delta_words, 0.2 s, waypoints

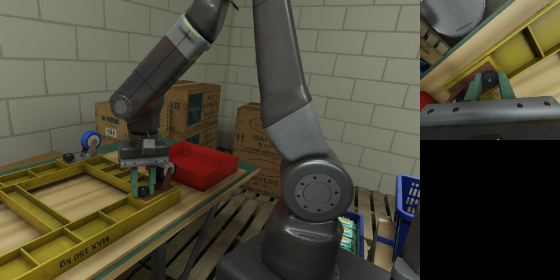R -138 336 613, 0 100 0, -91 0 -42, 29. Base. Camera 413, 3 30 95, 100 -8 0

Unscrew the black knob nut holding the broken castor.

R left 1 up 1 ccw 24 close 10 B500500500
